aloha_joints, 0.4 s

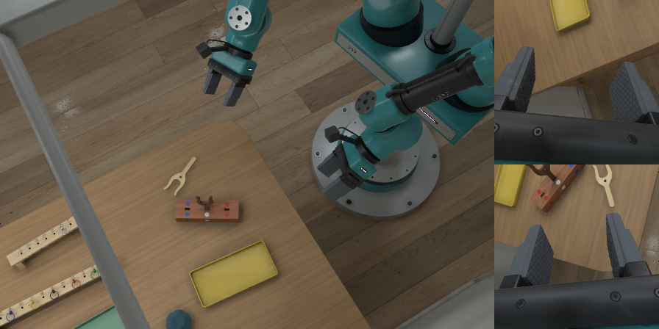R joints -7 23 112 61 -5 111, 626 -190 231, 74 24 -63, 15 -97 -20, 54. L joints -18 24 122 53 -22 78, 583 129 216, 77 -15 -61, -54 -66 -52, 74. Camera 984 331 1315, -25 -30 -92, -75 66 -1
[-0.314, 0.417, 2.121, 0.918, -0.390, 1.362, 0.79, -0.122, 0.396, 1.956, 1.072, -0.086, 1.940, 0.57]

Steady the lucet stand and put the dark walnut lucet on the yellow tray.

[-0.346, 0.642, 2.009, 0.363, -0.465, 1.942, 0.79, -0.093, 0.569, 1.709, 1.093, 0.169, 1.618, 0.21]
